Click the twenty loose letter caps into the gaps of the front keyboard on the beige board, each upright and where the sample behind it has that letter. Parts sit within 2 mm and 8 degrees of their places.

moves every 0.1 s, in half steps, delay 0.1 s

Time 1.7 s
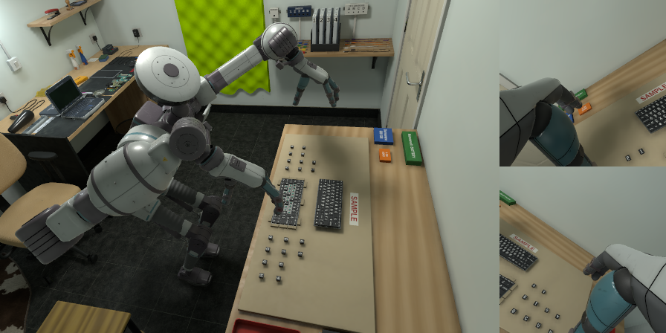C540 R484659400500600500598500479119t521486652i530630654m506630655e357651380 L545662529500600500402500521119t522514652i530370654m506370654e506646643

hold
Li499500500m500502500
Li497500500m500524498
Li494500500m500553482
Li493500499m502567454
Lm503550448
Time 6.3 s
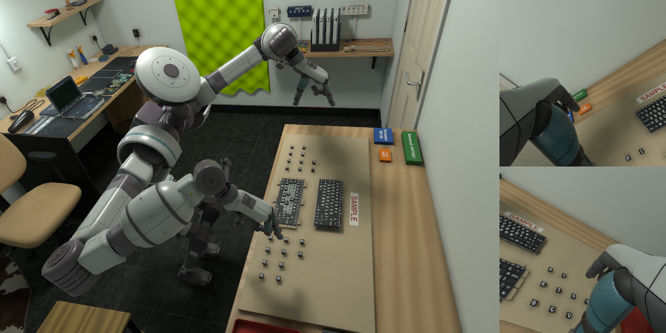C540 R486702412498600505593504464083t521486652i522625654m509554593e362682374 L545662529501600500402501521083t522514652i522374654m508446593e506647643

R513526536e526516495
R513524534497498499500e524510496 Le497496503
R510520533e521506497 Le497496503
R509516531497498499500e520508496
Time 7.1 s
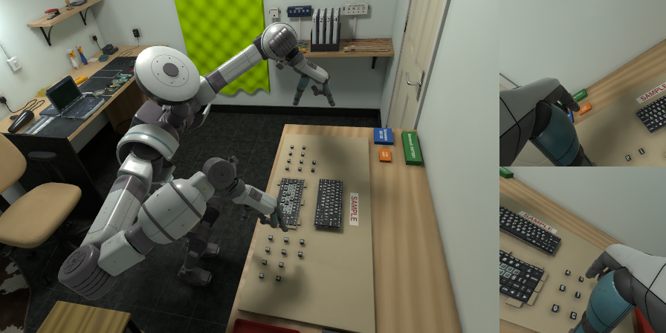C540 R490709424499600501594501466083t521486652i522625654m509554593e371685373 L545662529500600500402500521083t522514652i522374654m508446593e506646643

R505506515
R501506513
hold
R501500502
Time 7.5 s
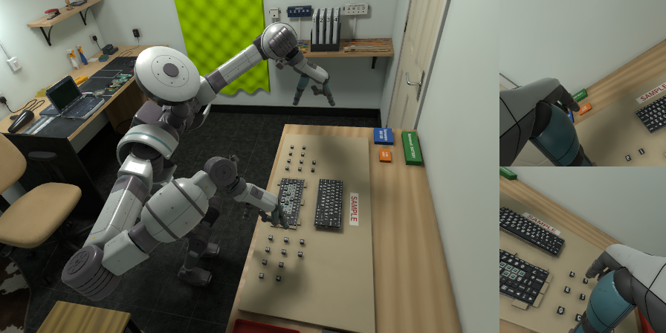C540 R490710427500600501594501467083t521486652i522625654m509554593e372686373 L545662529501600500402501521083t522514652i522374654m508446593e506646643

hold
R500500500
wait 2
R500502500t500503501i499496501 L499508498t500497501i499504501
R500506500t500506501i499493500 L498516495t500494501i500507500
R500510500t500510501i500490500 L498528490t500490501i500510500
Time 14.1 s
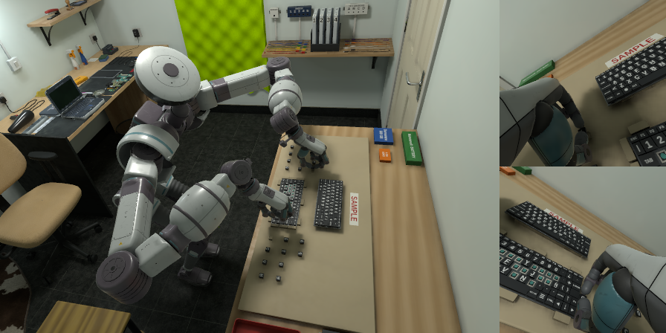C540 R500729446500600500595500468000t524543634i527572636m509554580e394695374 L542730512500600500401500514000t524457633i527428635m509445580e517676632

R539502599m500501499 L502484504
R538502592501498502500e620524539 L502488505
R534506583e605518539 L505492507
R525514561e573514531 L503496507
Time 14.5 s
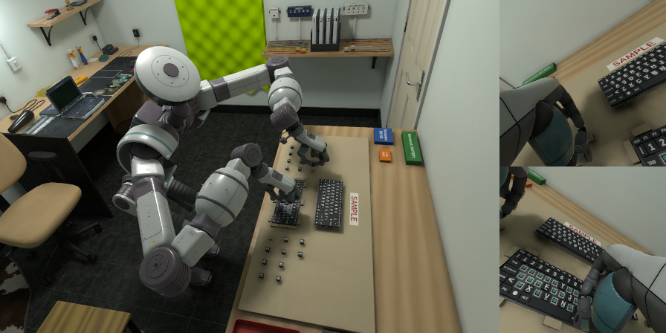C540 R508729466500600500595500468000t524543634i527572636m509555579e420702380 L543727512500600500401500514001t524457633i527428635m509444579e517675632

R514520537 L504496505
R506522515
R502518505 L500500500
hold
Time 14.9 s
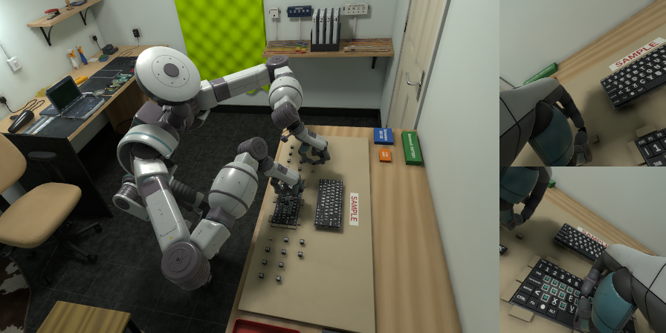C540 R512732475499600500595501469000t524543634i527572636m509556579e431704385 L544726513500600500401500514001t524457633i527428635m509444579e517675633

L501500502
R500500500
hold
hold
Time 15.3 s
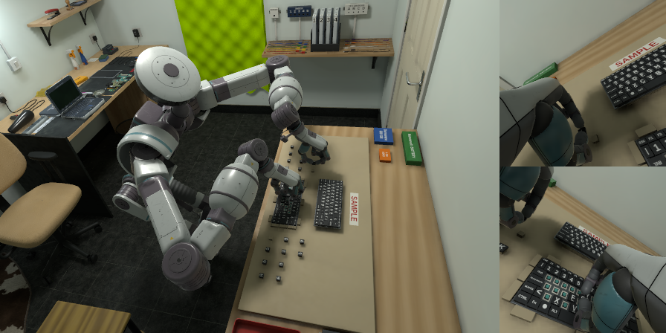C540 R512733475499600500595501469000t524543634i527572636m509556579e431705385 L544726514500600500401500514001t524457633i527428635m509444579e517675634

R499504498
R497506499
R497508499
R500508500
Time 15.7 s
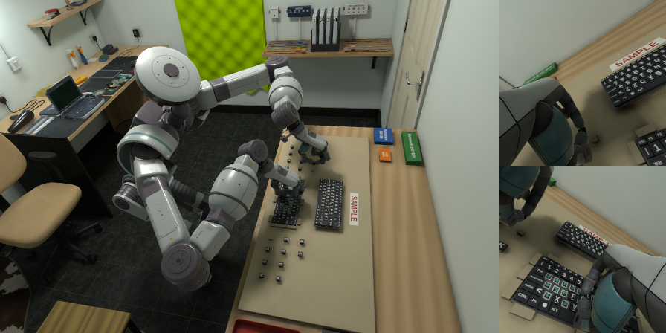C540 R511734475499600500595501469000t524543634i527572636m509556579e430705385 L544726514500600500401500514001t524457633i527428635m509444579e517675634

hold
R500502500
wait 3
Rt500502499i500498499
Rt500499500i500499500
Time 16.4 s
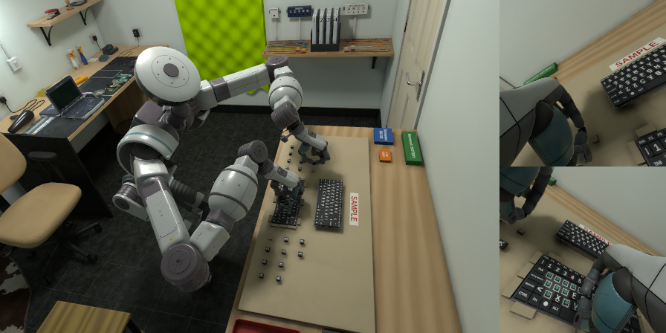C540 R511735475499600500595501469000t524543634i527572636m509556579e430706385 L544726514500600500401500514001t524457633i527428635m509444579e517675634

Ri500501500
Rt500499500
Rt500499500i500503500m500500501
Rt500497500i499504500m500499506
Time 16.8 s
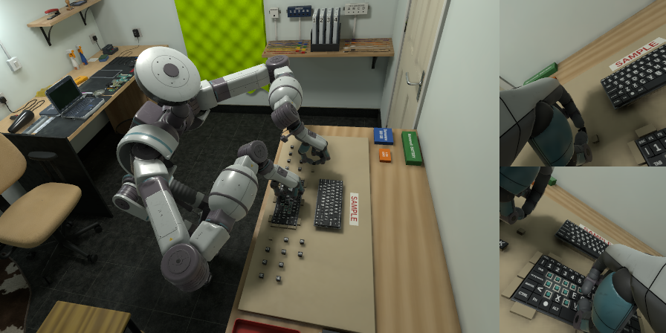C540 R511735475499600500595501469002t524542634i527574636m509556579e430706385 L544726514500600500401500514001t524457633i527428635m509444579e517675634

R498492501501500502500t500498500m500500507
R494486501502500504500m500500507
R483486501503500507500m500500507
R474494501503500512500m500499506
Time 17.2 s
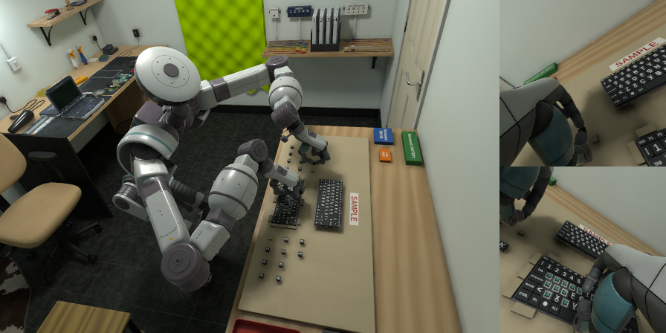C540 R511733475498600501595502469005t524540634i526577636m509555586e430705385 L544726514500600500401500514001t524457633i527428635m509444579e517675634

R478498501m500499505
Rm500500502
Rm500500502
hold
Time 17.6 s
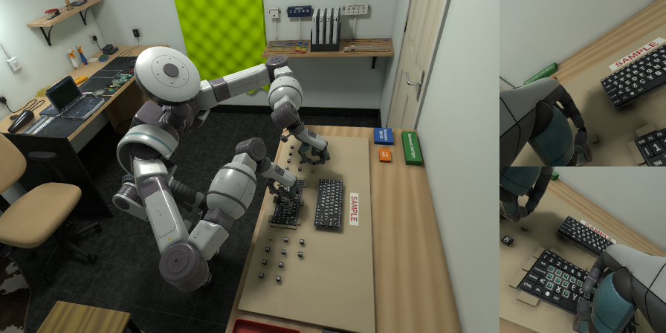C540 R507733475493600502595507469005t524540634i526577636m509554592e429705384 L544726514500600500401500514001t524457633i527428635m509444579e517675634

hold
R502510499
R502520499
R500526500
R500522500i500499500
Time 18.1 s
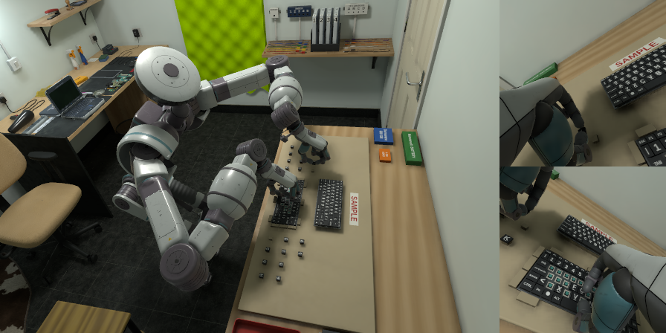C540 R507734475493600502595507469005t524540634i526577636m509554593e429705384 L544726514500600500401500514001t524457633i527428635m509444579e517675634

R498520501501500502500i500500501
L499502498
R496504500 L496502491
R496488495i500501503e498486496 L489500481
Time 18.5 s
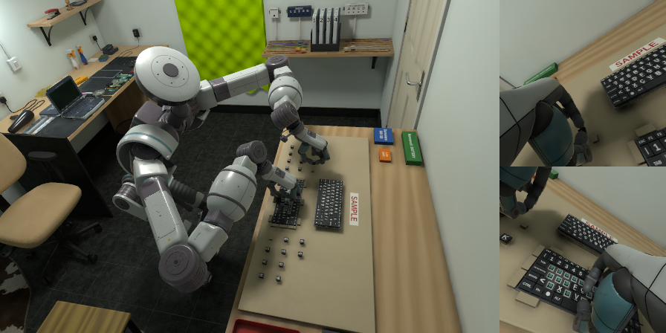C540 R508735475494600502595506469004t524540633i527576634m509554593e429706384 L543726513500600500401500514001t524457633i527428635m509444579e517675633

R494470476498500501500 L481500467
R494456452499500498500 L473498453e513490455
R490466422i500500499 L464500439e516490436
R489484400499500498500 L459498433e516490432
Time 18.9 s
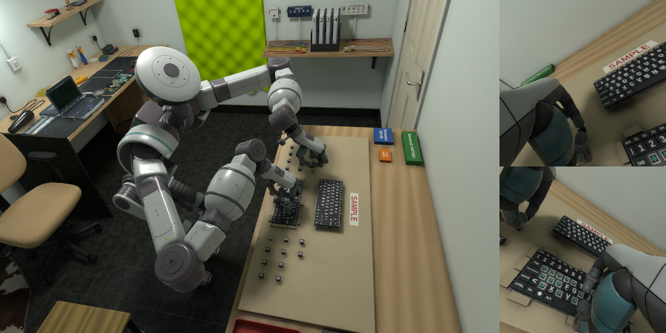C540 R507730471494600501595506469005t524540634i527577636m509554593e425702382 L540727508500600500401500514001t524457633i527428635m509444579e518674628

R486498388499500498500 L458502429e515496426
R486500388500500496500 L460500430e513494425
R486500388 L459500431e510496419
R488500387498500496500 L459500431e508494424
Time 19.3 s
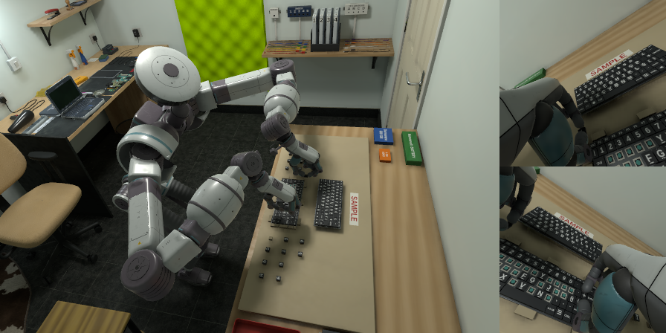C540 R504728450495600501595505469005t524540634i527577635m509554593e403697375 L532726494500600500401500514001t524457633i527428635m509444579e521673613

R488498389 L458500429500502500500
R487500390498502496500 L460500430
R487498390 L458500429
R487500390 L459502431e497494425
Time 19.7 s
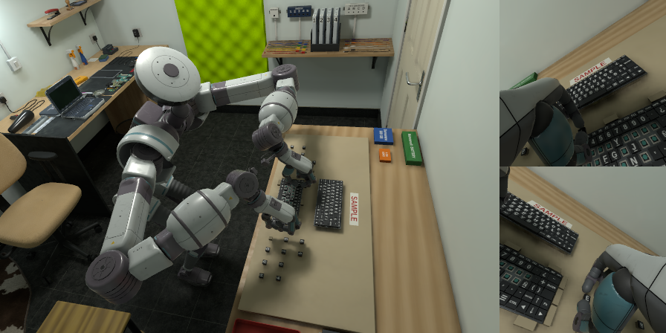C540 R502728425497600500595503468005t524540634i527577635m509554593e378691372 L523726478500600500401500515001t524457633i527428635m509444579e522672593

R489500396498500496500 L461506436
R489502406 L467512445
R492510432 L477522462
R495516454499500498500 L489522479
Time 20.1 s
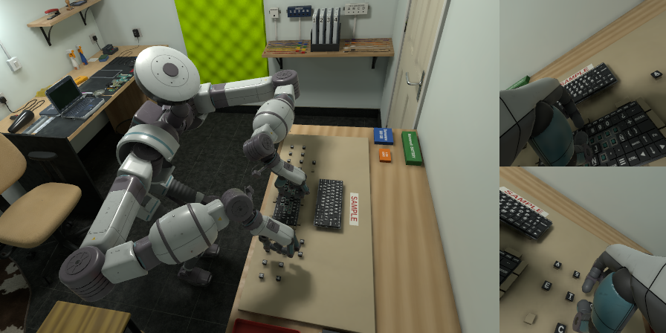C540 R500729407499600500595501468005t524540634i527577635m509554593e368686373 L516728467500600500401500515001t524457633i527428635m509444579e522672582

R497520479 L497520493
R499516492 L499514498
hold
L500502500
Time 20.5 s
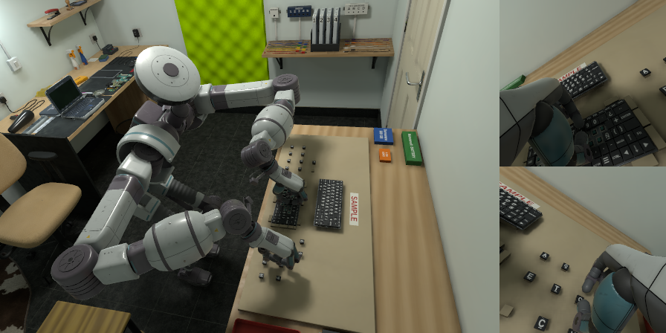C540 R499732400499600500595501468005t524540634i527577635m509554593e364685374 L514731464500600500401500515001t524457633i527428635m509444579e521675579

R500500500
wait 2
R504504498 L500504500
R506508499 L498508501
R506512499 L498510501
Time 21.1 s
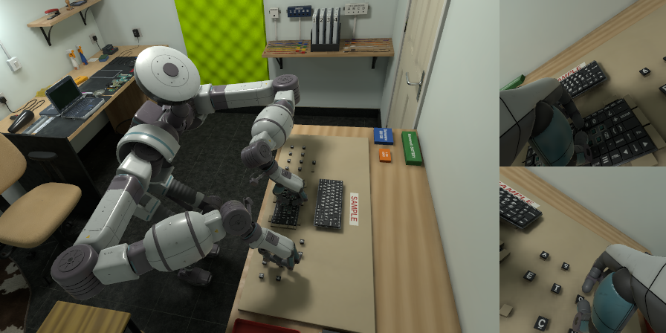C540 R499733400499600500595501468005t524540634i527577635m509554593e364685373 L514732464500600500401500515001t524457633i527428635m509444579e521675579

R502512499 L500508500
R500510500
R500508500 L500502500
hold
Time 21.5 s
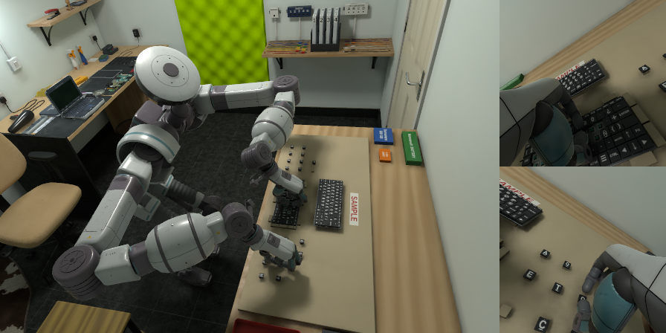C540 R500735400499600500595501468005t524540634i527577635m509554593e365685373 L514733464500600500401500515001t524457633i527428635m509444579e522676579

hold
hold
Rt500502500i500498500 Lt500497499i501503499
R500498500500502500500t500505500i500495500 Lt500499500i500501500
Lt500501500i500499500
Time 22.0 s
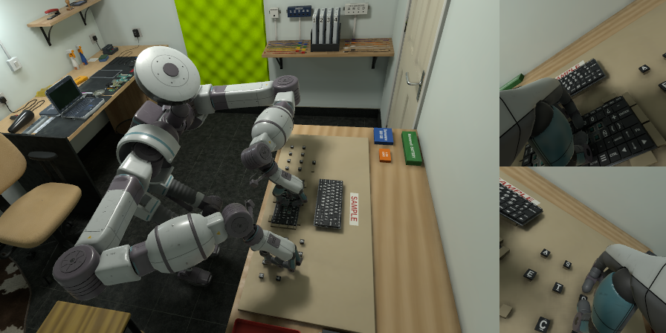C540 R500735400499600500595501468004t524540634i527576635m509554593e365686373 L514734464500600500401500515001t524457633i527428635m509444579e522676579

R500500500t500504500i501495500
Rt500499499i500499499 Lt500502500i500498500
Rt500501498i500497498m500500498 Lt500502500i499497500m500501505
Rt501503497i501496497m500499496 L500492500499500503500m500502509
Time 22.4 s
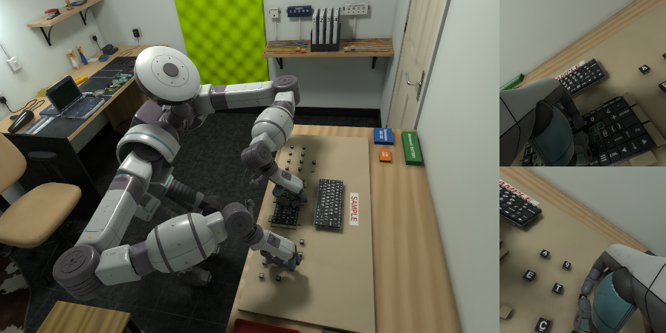C540 R500735400499600500594501467000t524543634i527573636m509554593e365686373 L514733464500600500401500515003t524459633i527426635m509444579e522676579

Ri501497498 L495486502500500504500m500502509e501488506
Rm500500496 L484486507501500508500i500499500m500500507
Rt500505499m500500496 L474494511502500510500m500499505
Rm500500496 L480498509501500508500m500500503
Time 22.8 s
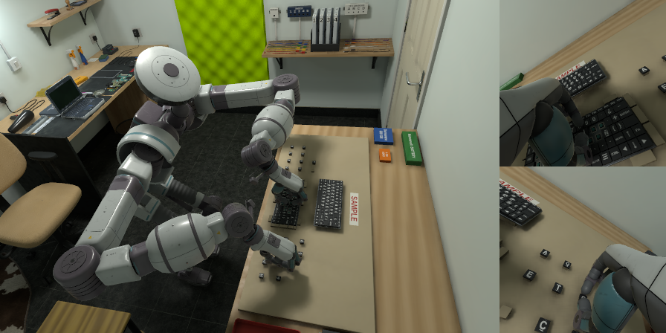C540 R500735400499600500594501467000t525543633i527572635m509553589e365686373 L513731465497600500401497515004t524460633i526424635m509447589e522675579

Ri500496499m500500496 Lm500500502
hold
Rm500500496 Lm500499501
hold
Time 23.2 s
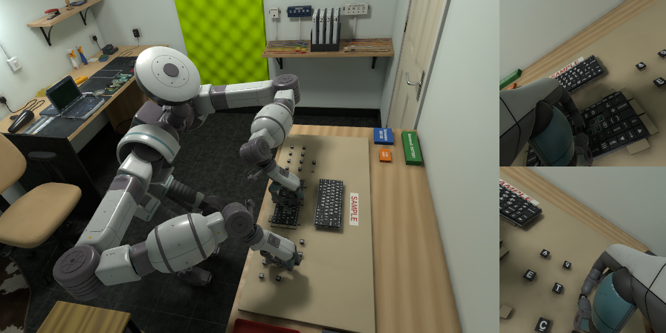C540 R500735400499600500594501467000t524543634i527573636m509554584e365686373 L510731466494600500401494515004t524460633i526424635m509446592e522675580

Rt501504498m500500497 L500506500
Rm500501498 L501516502
L501524502
Rm500502498 L500524500
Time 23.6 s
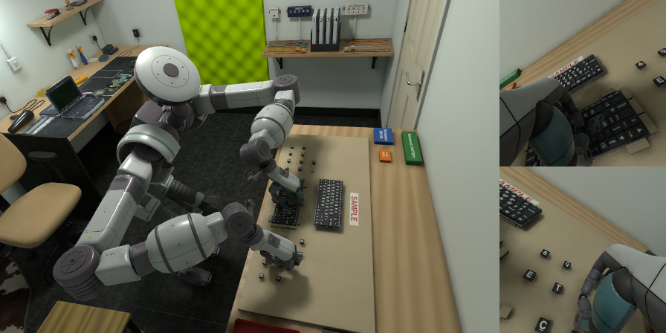C540 R500735400499600500594501467000t524543634i527573636m509554580e365686373 L510733466494600501401494515005t524460633i527424635m509445593e522677580

L500522500
hold
L498512501i499498503
L496504502i499497504
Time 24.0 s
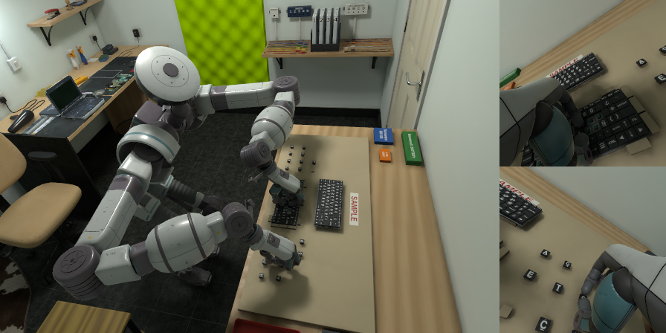C540 R500735400499600500594501467001t524543634i527573636m509556579e365686373 L511734466495600500401495515004t524460633i527426633m509445593e522678580

L497494503i499497504
L500480509i499497504e500480511
L503472523
L506470539499500498500i499500500
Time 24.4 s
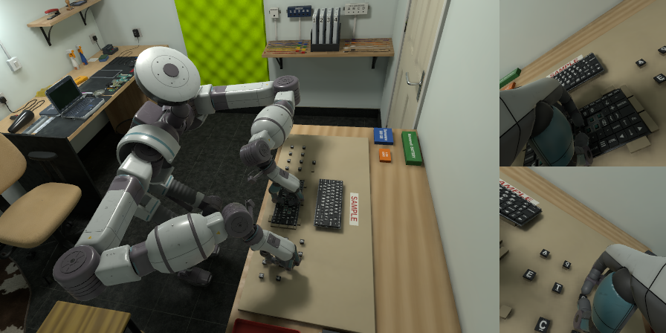C540 R500735400499600500594501467001t524543634i527573636m509556579e365686373 L510733467494600500401494515005t524460633i526423637m509445593e522676581

R499494503 L505482550i500501498
R500480504 L505492557
R504468518 L505498557502500499500
R510466542 L506500559501498497500e500494555
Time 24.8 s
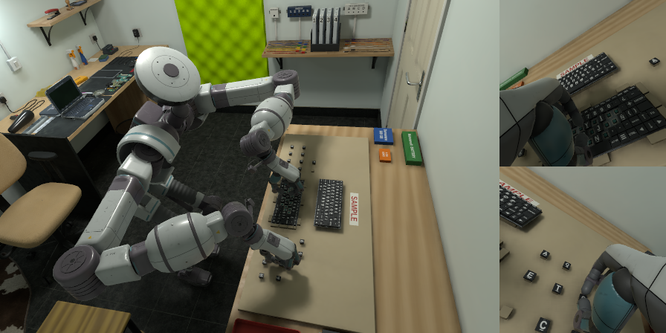C540 R500733401499600500594501467001t524543634i527573636m509556579e366686373 L511728477495600500401495515005t524460633i526423636m509445593e523674593

R515474570 L505500557e499490557
R520488590 L506500559
R522498604500498500500e573524496 L508500558502500499500
R523502606 L508500558501500497500
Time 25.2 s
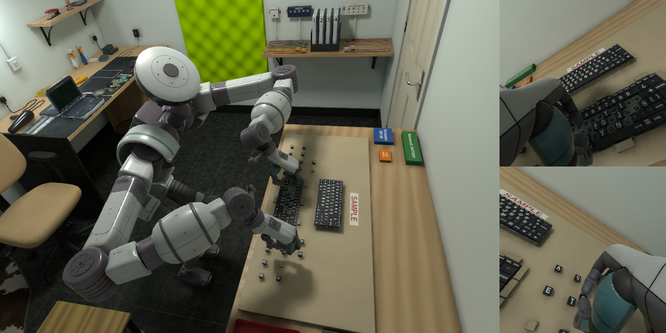C540 R503728415500600500594500467001t524543634i527573636m509556579e377690373 L512728489496600500401496514005t524460633i526423635m509445593e522674605

R523500606 L507500556
R523502606 L505500557
R523500608 L505500557500500500500e490498561
R523500606 L506500559499500498500e487496565
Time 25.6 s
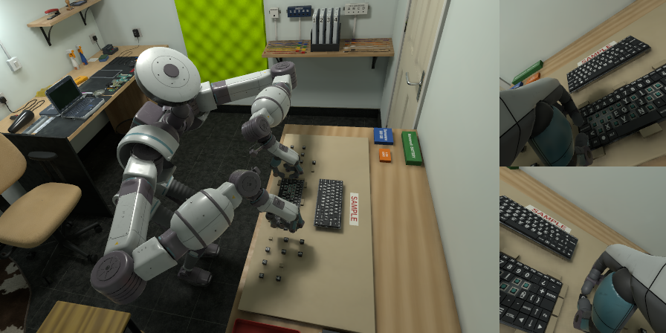C540 R507728436500600500595500468001t524543634i527573636m509556579e396696374 L514728500498600500401498515005t524460633i526423635m509445593e521674617

R519504599 L506500559e485500561
R516512587 L505502557e485504559
R514520566 L505508552501500497500e486506557
R509522540 L505514546e486506552
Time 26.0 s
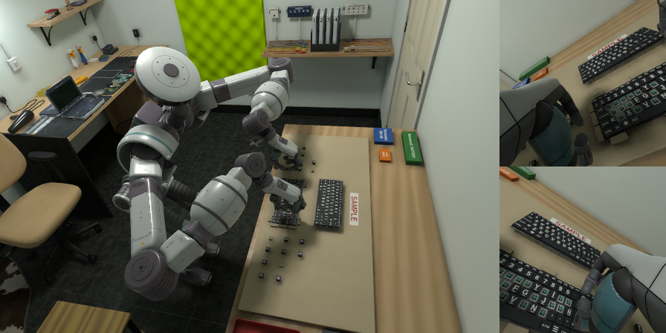C540 R511729453500600499595500468001t524543634i527573636m509556579e410700377 L515729511499600499401499515005t524460633i526423635m509445593e519675627

R504524518 L503520536
R501520506502498499500 L500520520500498500500
R501514502 L501518508
R499510498 L501514502
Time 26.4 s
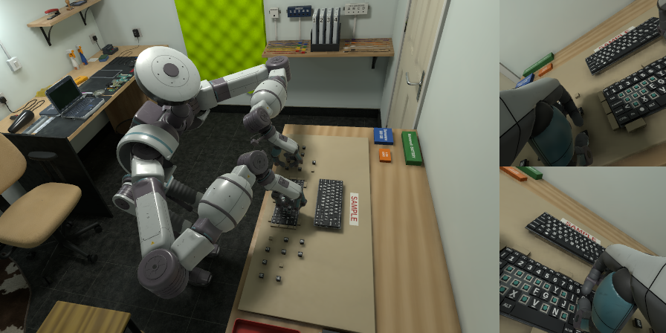C540 R512733459500600500595500469001t524543634i527573636m509556579e415703379 L515732518500600499401500514005t524460633i526423635m509445593e516676635

R499506498 L501508502
R500502500 L500504500
hold
hold
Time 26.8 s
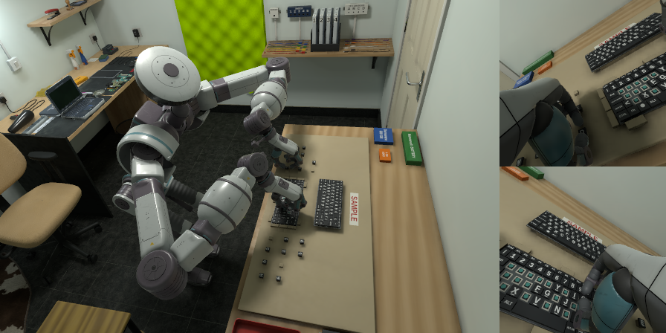C540 R512735459500600500595500469001t524543634i527573636m509556579e414703379 L516734518500600499401500514005t524460633i526423635m509445593e516678635

Rt500502499i500498499 Lt500497500i500504500
R500500500501500502500t500501500i500499500 Lt500495500i501505500
Rt500499500i500501500 Li501505500
Lt500496500i501505500
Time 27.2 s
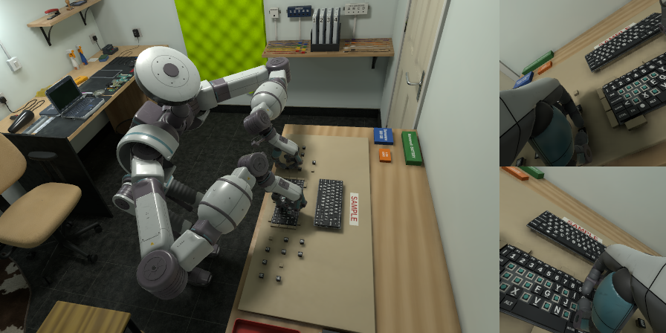C540 R512735459499600500595501469001t524543634i527573636m509556579e415703379 L516734518500600499401500514000t524457633i527427636m509445593e516678635

Rt500498500i500502500 Lt500501499i500502499
Rt500497500i500503500m500499505 Lt500498498i500503498m500500498
R498494501t500498500m500498509 Lt501497497i501504497m500501496
R494488501500500504500m500499508
